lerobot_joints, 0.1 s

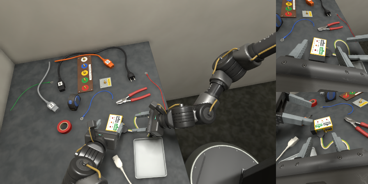R joints 33 -1 -87 83 47 -61 -150, 543 98 85, 81 22 -55, 26 -97 0, 57. L joints 49 27 -46 56 -62 10 -159, 636 155 104, 21 -80 -56, -97 -26 0, 83. Torso joints 820. Base. Camera 350 376 849, 28 -46 -84, -90 -43 -7
{"right_j1.pos": 33.3, "right_j2.pos": -0.9, "right_j3.pos": -86.5, "right_j4.pos": 82.9, "right_j5.pos": 47.2, "right_j6.pos": -60.6, "right_j7.pos": -150.2, "right_grip.pos": 52, "left_j1.pos": 48.8, "left_j2.pos": 27.2, "left_j3.pos": -45.8, "left_j4.pos": 56.0, "left_j5.pos": -61.9, "left_j6.pos": 10.4, "left_j7.pos": -159.5, "left_grip.pos": 75, "t1.pos": 820.0, "forward.pos": 0.0, "left.pos": 0.0, "turn_left.pos": 0.0}

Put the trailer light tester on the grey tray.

{"right_j1.pos": 34.0, "right_j2.pos": -0.7, "right_j3.pos": -86.9, "right_j4.pos": 84.4, "right_j5.pos": 48.4, "right_j6.pos": -62.0, "right_j7.pos": -151.3, "right_grip.pos": 52, "left_j1.pos": 48.8, "left_j2.pos": 27.7, "left_j3.pos": -45.1, "left_j4.pos": 57.7, "left_j5.pos": -62.4, "left_j6.pos": 9.7, "left_j7.pos": -158.3, "left_grip.pos": 75, "t1.pos": 796.6, "forward.pos": 0.3, "left.pos": 0.0, "turn_left.pos": 0.0}
